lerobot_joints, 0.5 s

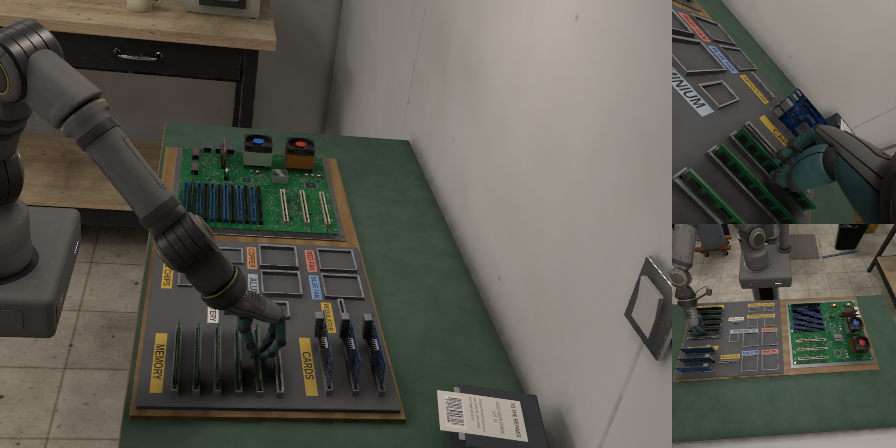R joints 55 25 21 108 41 22 -75, 482 -227 44, 3 -1 -100, 100 1 3, 0, tips 13 33 105, 21 46 106, 5 46 106. Torso joints 544. Base. Camera 381 -1149 798, 17 85 -49, 98 -12 13
{"j1.pos": 55.3, "j2.pos": 25.4, "j3.pos": 20.6, "j4.pos": 107.8, "j5.pos": 41.4, "j6.pos": 22.0, "j7.pos": -74.9, "grip.pos": 0, "thumb_x.pos": 12.8, "thumb_y.pos": 33.4, "thumb_z.pos": 105.0, "index_x.pos": 20.5, "index_y.pos": 46.2, "index_z.pos": 105.5, "middle_x.pos": 5.4, "middle_y.pos": 46.1, "middle_z.pos": 105.9, "t1.pos": 544.1, "forward.pos": 0.0, "left.pos": 0.0, "turn_left.pos": 0.0}

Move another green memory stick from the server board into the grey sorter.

{"j1.pos": 55.4, "j2.pos": 25.4, "j3.pos": 20.7, "j4.pos": 107.9, "j5.pos": 41.5, "j6.pos": 21.9, "j7.pos": -75.1, "grip.pos": 11, "thumb_x.pos": 12.7, "thumb_y.pos": 27.6, "thumb_z.pos": 105.2, "index_x.pos": 20.6, "index_y.pos": 51.5, "index_z.pos": 105.6, "middle_x.pos": 5.5, "middle_y.pos": 51.5, "middle_z.pos": 106.0, "t1.pos": 544.1, "forward.pos": 0.0, "left.pos": -0.1, "turn_left.pos": 0.0}
